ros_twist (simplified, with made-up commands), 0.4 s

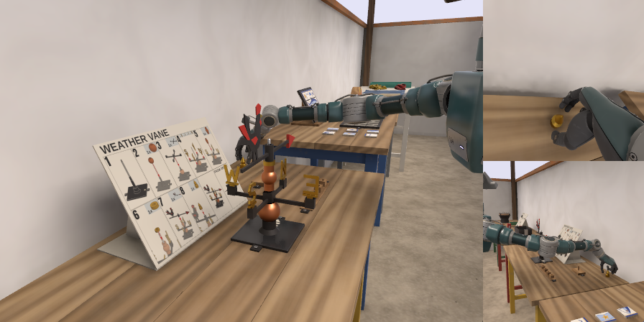R 757 -409 38, 14 15 -98, 76 -65 1, 47, tips 15 16 124, 24 77 125, 6 78 125, -10 40 66, -21 39 59. Base. Camera 400 921 429, 26 -93 -28, -97 -26 -2

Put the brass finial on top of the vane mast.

twist: {linear: {x: 0.007, y: 0.007, z: -0.041}, angular: {x: 0.00, y: 0.00, z: 0.00}}
gripper: {position: 0.047}
thumb: {thumb_x: 0.000, thumb_y: 0.000, thumb_z: 0.000}
index: {index_x: 0.000, index_y: 0.000, index_z: 0.000}
middle: {middle_x: 0.000, middle_y: 0.000, middle_z: 0.000}
ring: {ring_x: 0.000, ring_y: 0.000, ring_z: 0.000}
little: {little_x: 0.000, little_y: 0.000, little_z: 0.000}
cmd_vel: {linear: {x: 0.000, y: 0.000}, angular: {z: 0.000}}
